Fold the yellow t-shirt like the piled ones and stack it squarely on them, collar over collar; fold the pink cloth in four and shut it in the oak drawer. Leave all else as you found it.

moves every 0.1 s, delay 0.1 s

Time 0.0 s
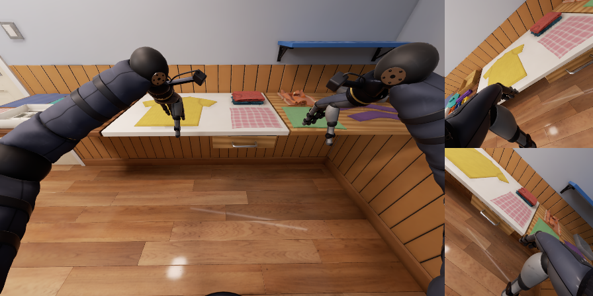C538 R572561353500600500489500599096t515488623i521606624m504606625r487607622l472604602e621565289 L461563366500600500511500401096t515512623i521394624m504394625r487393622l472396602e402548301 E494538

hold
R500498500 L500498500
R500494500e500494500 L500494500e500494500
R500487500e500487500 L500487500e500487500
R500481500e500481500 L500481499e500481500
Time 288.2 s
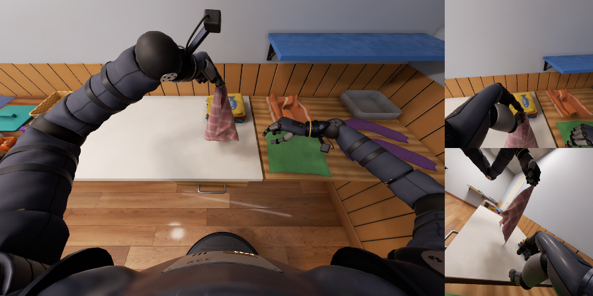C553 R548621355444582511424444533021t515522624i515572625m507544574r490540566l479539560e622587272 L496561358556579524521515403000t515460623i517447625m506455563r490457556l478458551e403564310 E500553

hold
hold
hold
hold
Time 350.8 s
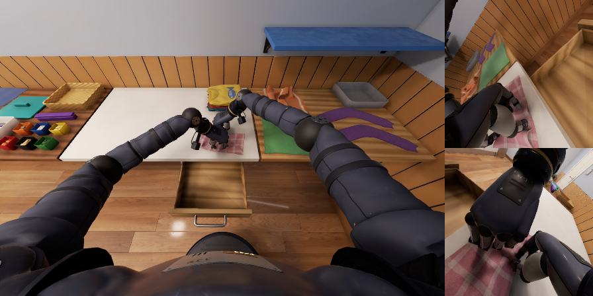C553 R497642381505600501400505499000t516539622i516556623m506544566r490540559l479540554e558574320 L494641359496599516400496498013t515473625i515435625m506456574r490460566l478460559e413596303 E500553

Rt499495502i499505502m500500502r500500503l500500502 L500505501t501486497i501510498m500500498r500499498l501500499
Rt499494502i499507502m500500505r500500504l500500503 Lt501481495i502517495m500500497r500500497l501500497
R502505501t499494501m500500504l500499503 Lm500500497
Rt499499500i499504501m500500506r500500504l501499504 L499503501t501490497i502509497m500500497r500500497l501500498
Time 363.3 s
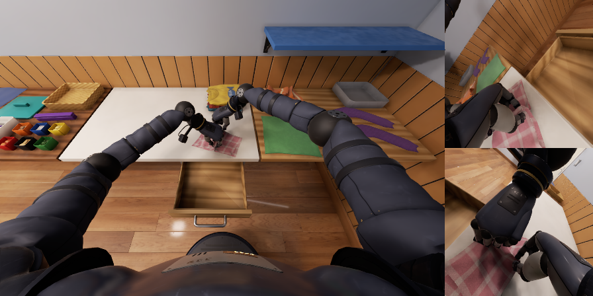C553 R496633380505600500401505513000t516540623i516555624m507545563r490543556l478542551e566569320 L489638359502599514402499518000t515460623i516445624m506455563r489457556l478458551e412594303 E500553

R499494501 L501489500i501503499m500500501
R499494500500501500500 L500488500
R499493500 L500489500499499500500
R500494501 L501490500i500504499r500500501
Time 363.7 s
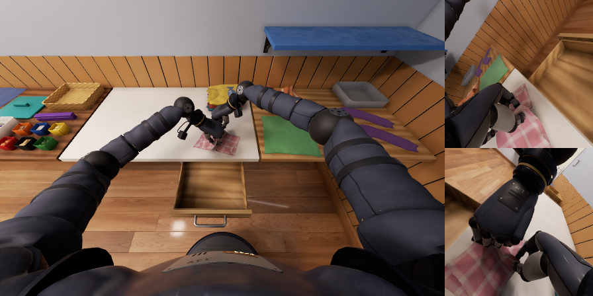C553 R496631380505600500401505514000t516540623i516555624m507545563r490543556l478542551e566568320 L489633359501599514401499517000t515459623i517444624m506455563r489457556l478458551e411592304 E500553

R499495501 L501491499
R499496500 L501492499
R499496500 L500494500t501496499
hold
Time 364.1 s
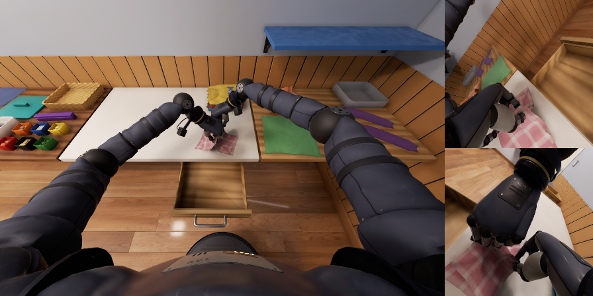C553 R495629381505600500401505514000t516540623i516555624m507545563r490543556l478542551e566567320 L490630359501599513401499517000t515460623i516444624m506455563r490457557l478458551e411591304 E500553

R500499500 L500499500
hold
hold
R500498500e500493501 L500498500
R500492500e499488501 L500492500e499491501
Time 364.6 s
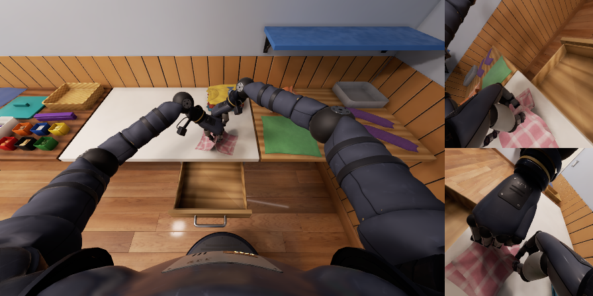C553 R495628381505600499401505514000t516540623i516555624m507545563r490543556l478542551e566566320 L489629359501599513401499517000t515460623i516444624m506455563r490457557l478458551e411591304 E500553

R500484500e499483500 L500484500e499483501
R500477499e500479500 L500477499e500478500
R500472499e501476500 L500472499e500476501
R500474499e500477500 L500474499e500477501
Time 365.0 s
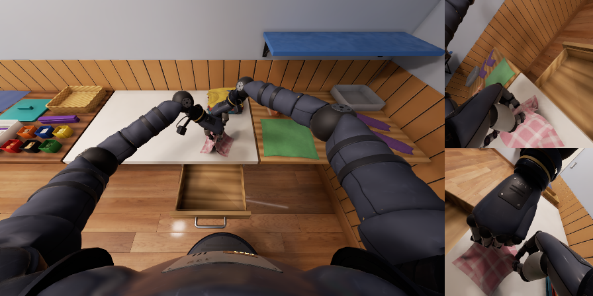C553 R495627381505600500401505514000t516540623i516555624m507545563r490543556l478542551e566565320 L490628359501599513401499517000t515460623i516444624m506455563r490457557l478458551e411590305 E500553

R500477500e500478500 L500477500e500478500
R500479500e499478500 L500480500e500479500
R500480500e499479500 L500480500e500479500
R500484500e498481500 L500484500e500481499
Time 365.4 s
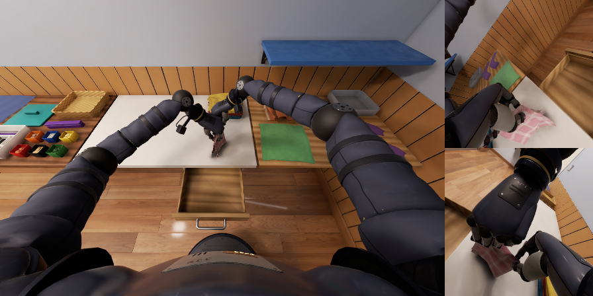C553 R495627381505600500401505514000t516540623i516555624m507545563r490543556l478542551e566565320 L490628359501599513401499517000t515460623i516444624m506455563r490457557l478458551e411590305 E500553

R500491500e498488500 L500491500e501487499
hold
hold
hold
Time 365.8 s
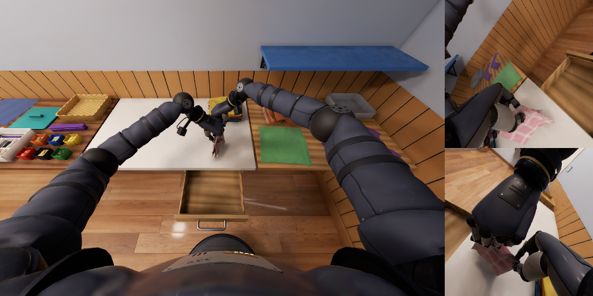C553 R495629381505600500401505514000t516540623i516555624m507545563r490543556l478542551e566566320 L490630359501599513401499517000t515460623i516444624m506455563r490457557l478458551e411591304 E500553

hold
hold
hold
hold
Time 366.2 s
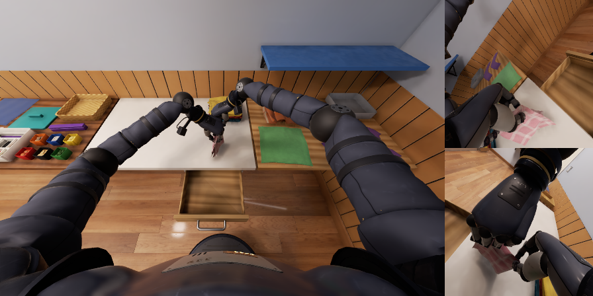C553 R495628381505600500401505514000t516540623i516555624m507545563r490543556l478542551e566566320 L490629359501599513401499517000t515460623i516444624m506455563r490457557l478458551e411590305 E500553

hold
hold
hold
hold
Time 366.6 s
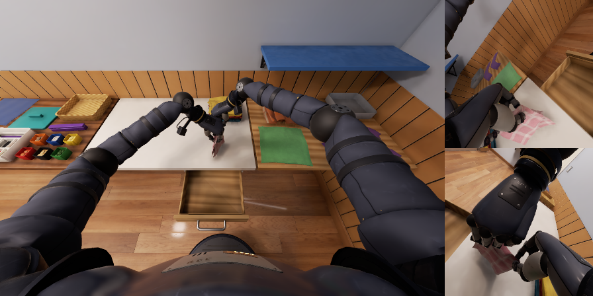C553 R495628381505600500401505514000t516540623i516555624m507545563r490543556l478542551e566566320 L490629359501599513401499517000t515460623i516444624m506455563r490457557l478458551e411590305 E500553

hold
hold
hold
hold
R499499496 L500499496500499500500
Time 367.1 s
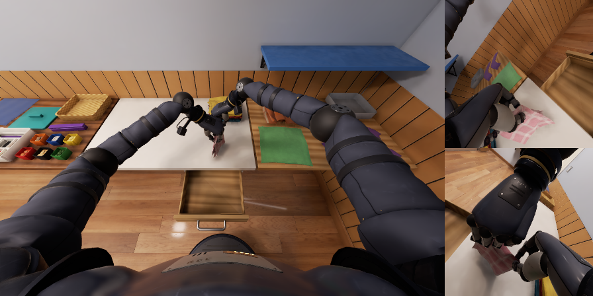C553 R495628381505600500401505514000t516540623i516555624m507545563r490543556l478542551e566566320 L490629359501599513401499517000t515460623i516444624m506455563r490457557l478458551e411590305 E500553

R498499492500499500500 L499499492
R498499490 L498498490
R497499490500499500500 L498498490500499500500
R496499489 L498498489
